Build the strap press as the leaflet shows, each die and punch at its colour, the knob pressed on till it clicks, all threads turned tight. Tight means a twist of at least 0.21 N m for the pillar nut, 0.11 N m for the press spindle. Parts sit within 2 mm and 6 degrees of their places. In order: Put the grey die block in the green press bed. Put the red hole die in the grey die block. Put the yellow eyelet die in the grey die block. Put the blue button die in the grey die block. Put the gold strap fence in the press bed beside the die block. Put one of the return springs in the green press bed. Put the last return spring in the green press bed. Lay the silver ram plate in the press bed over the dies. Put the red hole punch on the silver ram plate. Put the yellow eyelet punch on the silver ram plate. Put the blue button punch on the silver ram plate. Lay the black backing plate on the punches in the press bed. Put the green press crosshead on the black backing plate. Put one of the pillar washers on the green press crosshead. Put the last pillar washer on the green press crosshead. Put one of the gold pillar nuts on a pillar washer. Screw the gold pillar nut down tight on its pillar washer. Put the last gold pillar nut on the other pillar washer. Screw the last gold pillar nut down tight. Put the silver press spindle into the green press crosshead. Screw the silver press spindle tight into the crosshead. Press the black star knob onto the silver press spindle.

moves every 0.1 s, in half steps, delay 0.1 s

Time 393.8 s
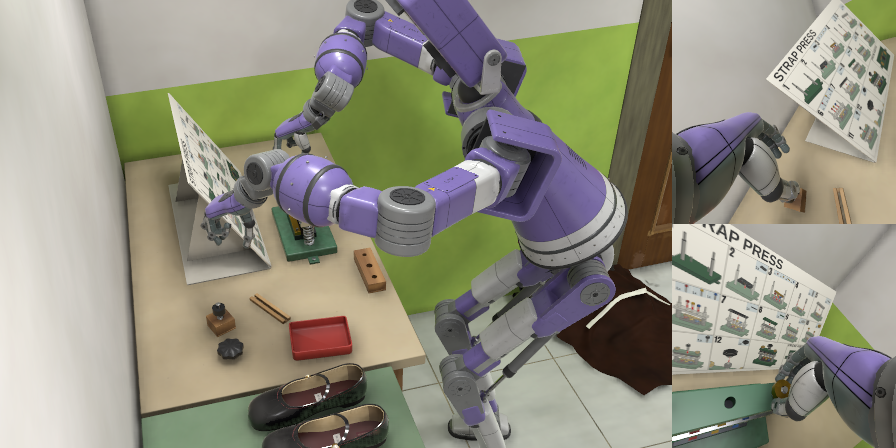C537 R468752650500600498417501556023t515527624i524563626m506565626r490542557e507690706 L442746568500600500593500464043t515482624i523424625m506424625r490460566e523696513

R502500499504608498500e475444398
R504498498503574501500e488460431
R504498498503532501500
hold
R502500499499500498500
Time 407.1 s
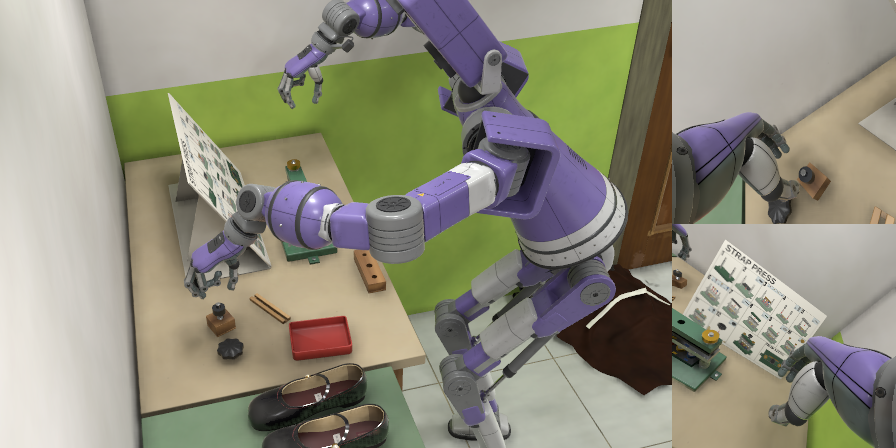C537 R473734695500600500404500472043t515518624i524576625m506576626r490541566e556701745 L433762551500600500597500525043t515482624i523424625m506424625r490460566e520702515

R501510515500488500500 L500500500
hold
R500500500
hold
hold
L498522508
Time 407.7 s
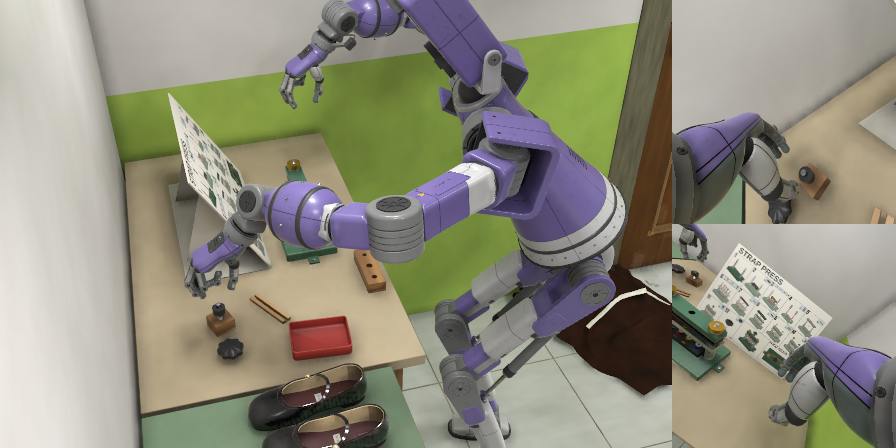C537 R473736697500600500406500467043t515518624i524576625m506576626r490541566e558702745 L433762551500600500597500525043t515482624i523424625m506424625r490460566e520702515

L496542514
L495552512e484514513
L497550506
L499536503
L503526501t500498500i501502500m500503500
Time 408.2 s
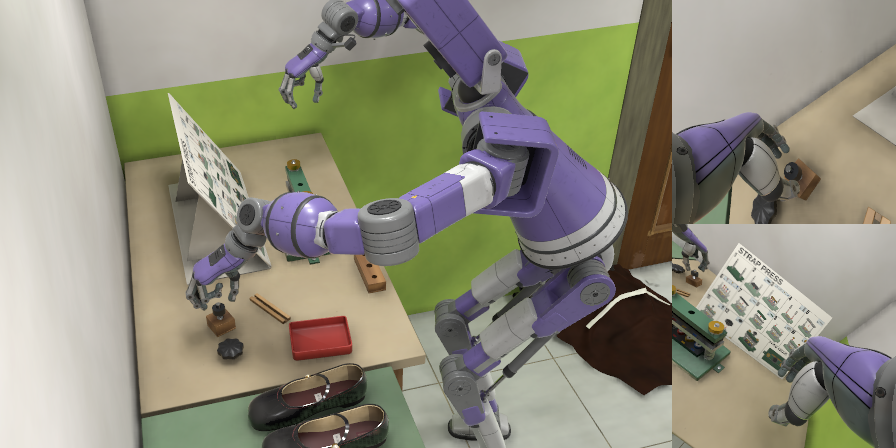C537 R473736697500600500406500467043t515518624i524576625m506576626r490541566e558702745 L432774553500600500597500525043t515482624i523424625m506424625r490460566e517706518

L500518500t500496500i501504500m500505500
L500518500t500496500
L500512500t499496500i500504500m500505500
Lt499496500i500504500m500505500
Lm500505500
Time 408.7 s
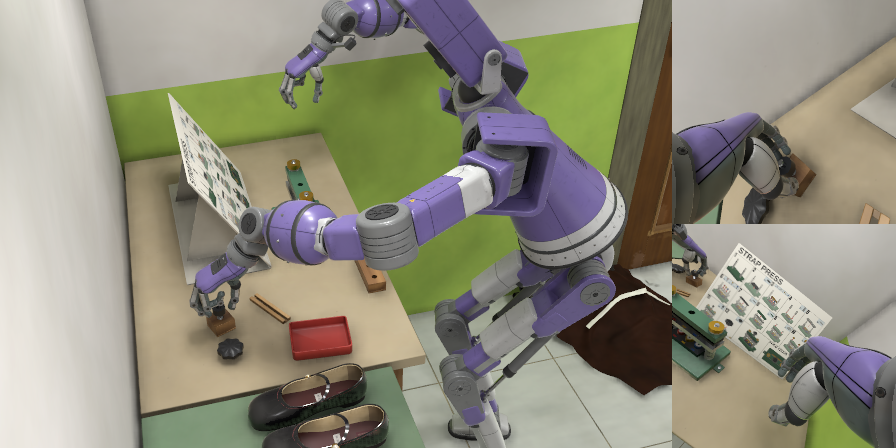C537 R473736697500600500406500467043t515518624i524576625m506576626r490541566e558702745 L432777553500600500597500525033t515477624i524429625m506430625r490460566e517707518

Lt500496500i500504500m500505500
Lt500496500i500504500m500505500
Lt500496500m500505500
Lt500501500i500504501m501500500
Lt500501500i500504501
